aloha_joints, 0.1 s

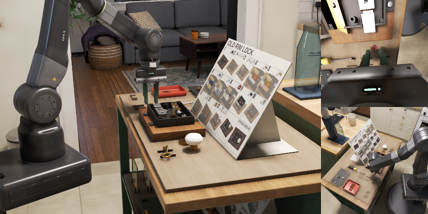R joints -2 26 100 0 54 117, 468 -49 59, 0 0 -100, -91 41 0, 26. Torso joints 365. Base. Camera -429 -1302 542, 57 76 -31, 80 -61 -2
[-0.041, 0.450, 1.748, -0.003, 0.942, 2.038, 0.23, 0.365, 0.000, 0.000, 0.000]

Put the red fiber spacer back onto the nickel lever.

[-0.042, 0.482, 1.766, -0.003, 0.893, 2.040, 0.23, 0.365, 0.000, 0.000, 0.000]
